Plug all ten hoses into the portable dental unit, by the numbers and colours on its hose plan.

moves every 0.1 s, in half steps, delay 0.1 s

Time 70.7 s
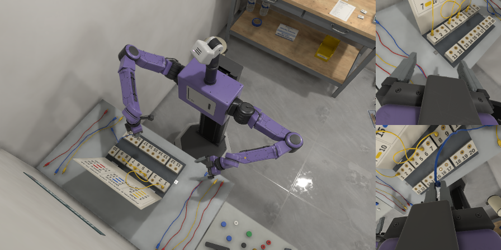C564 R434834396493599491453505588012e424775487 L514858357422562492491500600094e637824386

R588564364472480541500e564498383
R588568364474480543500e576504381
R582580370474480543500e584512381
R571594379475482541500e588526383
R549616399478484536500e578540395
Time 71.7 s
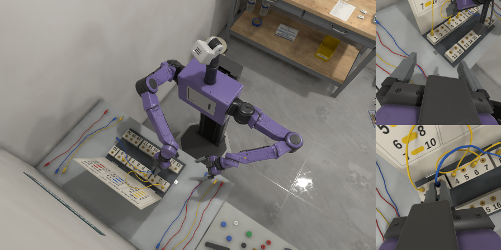C564 R454870357456582463436500577012e449785445 L514858357422562493491500600094e637824386

R479582486e504550472
R486546494
hold
hold
hold
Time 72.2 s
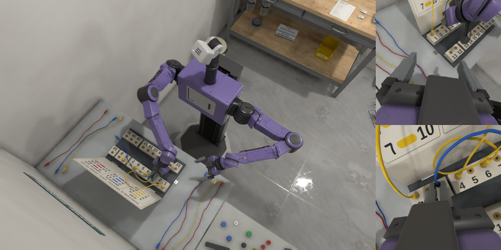C564 R451886355454580462436500577012e450794440 L514858357422562493491500600094e637824386

hold
hold
hold
hold
hold
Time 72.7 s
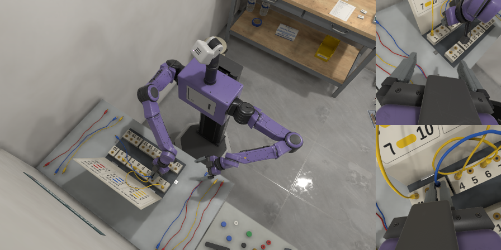C564 R451886355454580462436500577012e450795440 L514858357422562493491500600094e637824386

R497508500
R496518498499500501500
R496526498
R499528499
R500526500
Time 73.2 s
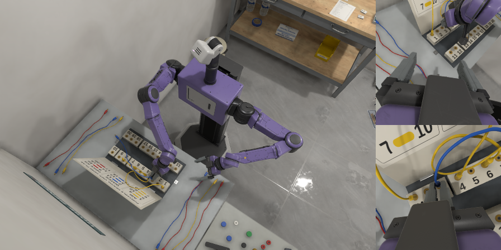C564 R450888355454580461436500577012e450796439 L514858357422562493491500600094e637824386

R501524501
hold
R500510500
hold
hold
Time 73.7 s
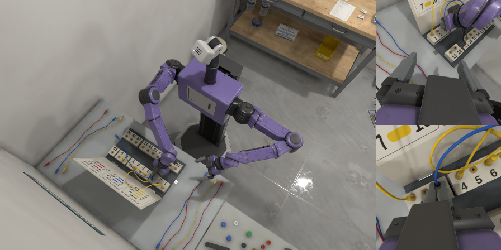C564 R450892354453579461436500577012e451797438 L514857357422562492491500600094e637824386

hold
hold
hold
hold
hold
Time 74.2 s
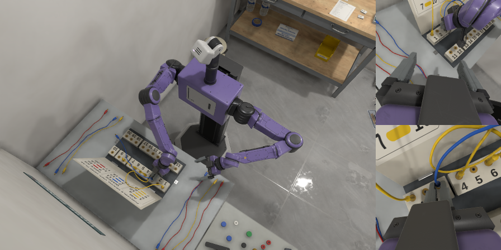C564 R450892354453579461436500577012e451798438 L514857357422562493491500600094e637824386

R499514501503500497500
R500526503503500494500
R499534501505500493500
R497538503506500492500
R497536503
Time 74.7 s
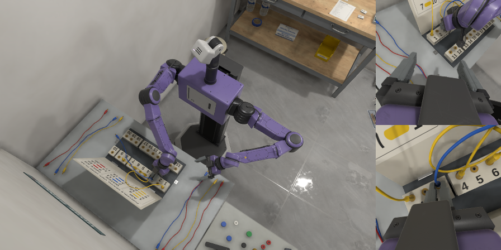C564 R450894354454580461436500577012e451799437 L514857357422562492491500600094e637824386

Re489522497
hold
R499526501
R499516501503500497500
R500504500501500501500
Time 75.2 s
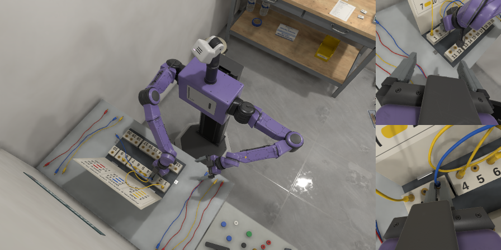C564 R450894354454580461436500576012e450800437 L515857357422562492491500600094e637824386

R500498500
R500496500501500501510
hold
hold
hold
